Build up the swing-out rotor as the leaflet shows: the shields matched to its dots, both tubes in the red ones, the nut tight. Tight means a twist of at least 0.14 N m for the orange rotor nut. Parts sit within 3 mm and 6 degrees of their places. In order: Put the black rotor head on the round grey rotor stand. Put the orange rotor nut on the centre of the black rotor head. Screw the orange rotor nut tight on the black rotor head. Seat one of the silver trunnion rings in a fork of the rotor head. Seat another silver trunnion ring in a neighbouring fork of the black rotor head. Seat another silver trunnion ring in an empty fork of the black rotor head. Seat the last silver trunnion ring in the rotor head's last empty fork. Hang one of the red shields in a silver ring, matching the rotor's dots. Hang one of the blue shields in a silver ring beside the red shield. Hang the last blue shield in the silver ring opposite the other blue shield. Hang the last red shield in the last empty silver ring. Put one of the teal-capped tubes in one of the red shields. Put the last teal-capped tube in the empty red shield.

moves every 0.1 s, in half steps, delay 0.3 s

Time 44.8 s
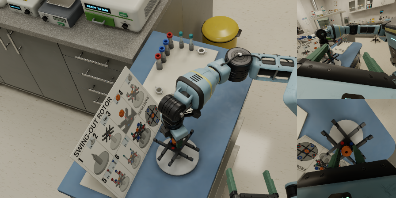C553 R490817431500600500549500413039e549770480 L543766376490506599592537507110e586822290

hold
R500500500500506500500
R500500500500536500493
R500500500500570500500
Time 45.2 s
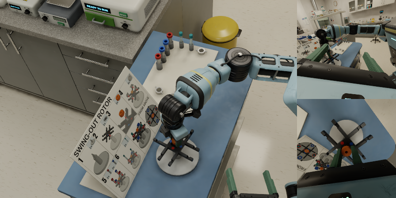C553 R490817431501600500549500413029e549770480 L543766376490506599592537507110e586822290

R500500500500592500504
R500500500500602500500
R500500500500606500500
R500500500500606500500
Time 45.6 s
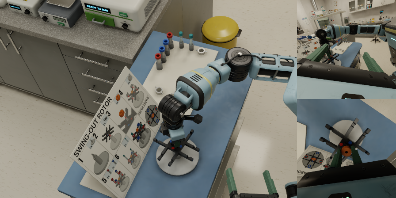C553 R490817431500600500506500400028e549770480 L543766376490506599592537506110e586822290

R500500500500608500500
R500500500500608500500
R500500500500608500500e501490498
R500500500500606500500
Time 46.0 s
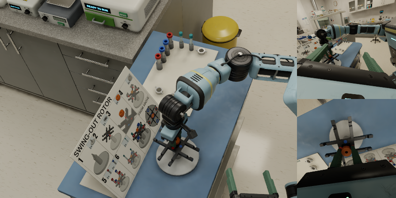C553 R490817431500600500440500420028e549770480 L543766376490506599592537507110e586822290

R500500500500608500500
R500500500500608500500
R500500500500608500500
R500500500500608500500
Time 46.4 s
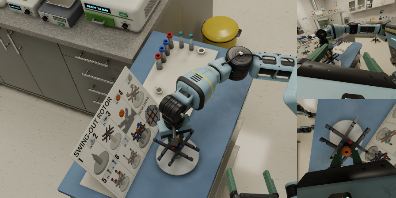C553 R490817431500600501401500488028e550768480 L543766376490506599592538507110e586822290

R500500500500608500500
R500500500498606499500
R500500500498606499500
R500500500500608500500
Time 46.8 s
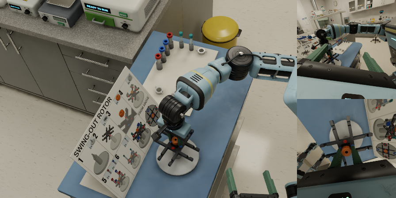C553 R490817431500600501430499572028e550768480 L543766376490506599592537507110e586822290

R500500500500608500500
R500500500498606499500e502490501
R500500500498606499500
R500500500500608500500
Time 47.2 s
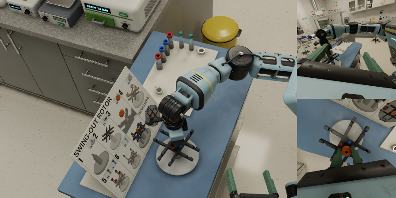C553 R490817431501600501503499600028e550767480 L543766376490506599592537507110e586822290

R500500500500608500500
R500500500500608500500
R500500500500606500500
R500500500500606500500
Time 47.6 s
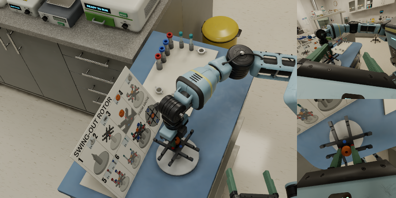C553 R490817431501600500575499567028e550766480 L543766376490506599592537507110e586822290

R500500500500598500500
R500500500500584500500
R500500500500550500500
R500500500500518500500
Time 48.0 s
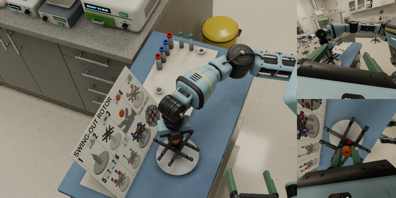C553 R490817431501600500600499503028e550765480 L543766376490506599592537507110e586822290

hold
hold
R500500500500500500511
hold
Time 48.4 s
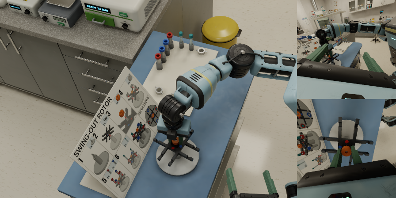C553 R490817431501600500596499473028e550765480 L543766376490506599592537506110e586822290

hold
hold
R500500500500494500500
R500500500500464500500
R500500500500430500500
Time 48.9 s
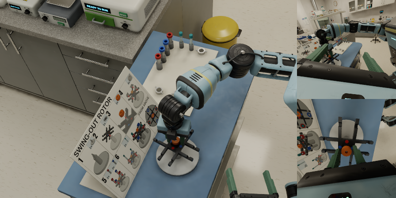C553 R490817431501600500596499473039e550765480 L543766376490506599592537507110e586822290

R500500500500408500500
R500500500500398500500
R499500502500394500500
R500500500500392500500
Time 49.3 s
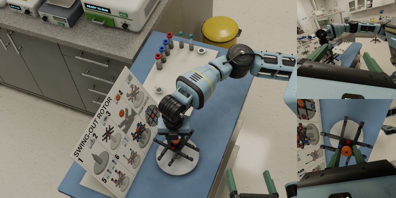C553 R490817431501600500600499499039e550765480 L543766376490506599592537507110e586822290

R500500500500392500500
R500500500500392500500
R500500500500392500500e503498503
R500500500500392500500
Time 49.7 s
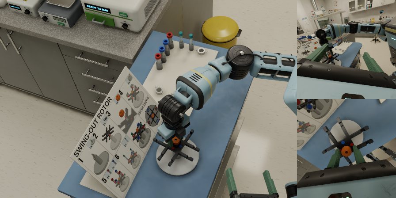C553 R490817431501600500571499571039e550767480 L543766376490506599592537507110e586822290

R500500500500392500500
R500500500500394500500
R500500500500394500500
R500500500500392500500
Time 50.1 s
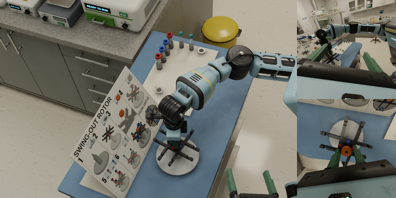C553 R490817431501600501487499599039e550767480 L543766376490506599592537507110e586822290

R500500500500392500500
R500500500500392500500
R500500500500392500500
R500500500500392500500
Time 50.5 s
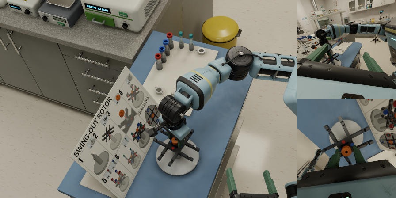C553 R490817431500600501426500567039e550768480 L543765376490506599592538506110e586822290

R500500500500392500500
R500500500500394500500
R500500500500394500500
R500500500500394500500
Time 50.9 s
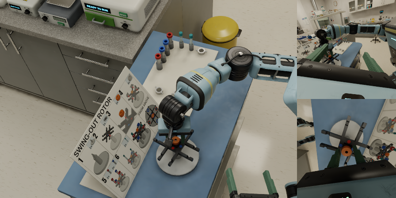C553 R490817431500600501402500482039e549769480 L543766376490506599592537507110e586822290

R500500500500400500500
R500500500500414500500
R498500499500450500500
R498500499500484500500
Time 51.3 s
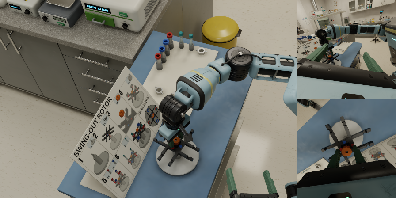C553 R490817431500600500437500423039e549770481 L543766376490506599592537507110e586822290

R500500500
R500500500500500500483
hold
hold
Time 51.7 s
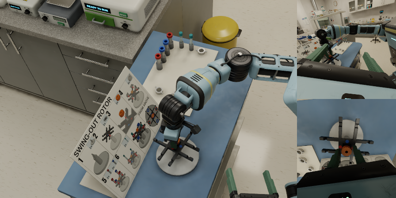C553 R490817431500600500473500404039e549770481 L543766376490506599592537507110e586822290

hold
R500500500500506500500
R500500500500534500492e502492501
R500500500500566500500
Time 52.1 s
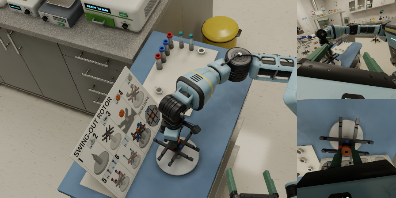C553 R490817431500600500473500404029e549770481 L543766376490506599592537507110e586822290

R500500500500588500500
R500500500500598500500
R500500500500600500500
R500500500500602500500
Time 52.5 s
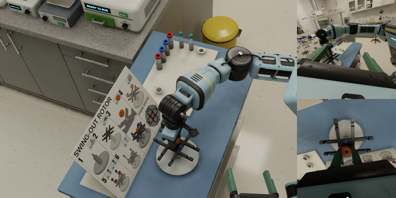C553 R490817431500600500450500414028e549769481 L543765376490506599592538506110e586822290

R500500500500602500500
R500500500498602499500
R500500500498602499500
R500500500500600500500
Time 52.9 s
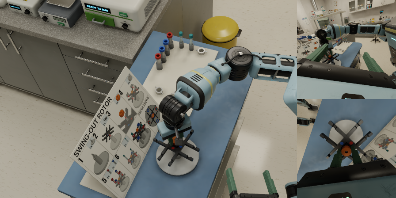C553 R490817431500600501402500481028e549769480 L543766376490506599592537506110e586822290

R500500500500602500500
R500500500498602499500e499490497
R500500500498602499500
R500500500498602499500
